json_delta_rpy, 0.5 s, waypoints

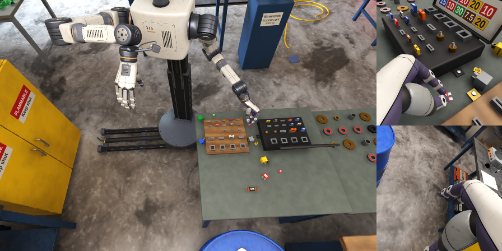R 521 19 1380, 0 0 -100, 100 0 0, 96, tips 15 -12 123, 21 106 124, 4 106 125, -13 107 122, -28 104 102. L 266 546 920, 64 -1 -77, -2 -100 0, 0, tips 15 -41 125, 17 -56 126, 7 -44 67, -10 -40 59, -21 -40 54. Base. Camera 977 355 2019, -48 -14 -86, -21 98 -4

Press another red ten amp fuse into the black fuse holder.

{"right": {"position": {"x": -0.1, "y": 0.0, "z": 0.0}}, "left": {"position": {"x": 0.0, "y": -0.1, "z": 15.8}, "thumb": {"thumb_x": 1.0, "thumb_y": -6.8, "thumb_z": -2.0}, "index": {"index_x": 0.7, "index_y": 6.8, "index_z": -2.2}, "middle": {"middle_x": 0.0, "middle_y": -0.5, "middle_z": -1.1}, "ring": {"ring_x": -1.0, "ring_y": -1.7, "ring_z": -1.6}, "little": {"little_x": 0.4, "little_y": 0.1, "little_z": 0.0}}, "base": {"forward": -0.1, "left": 0.1, "turn_left": 0.0}}
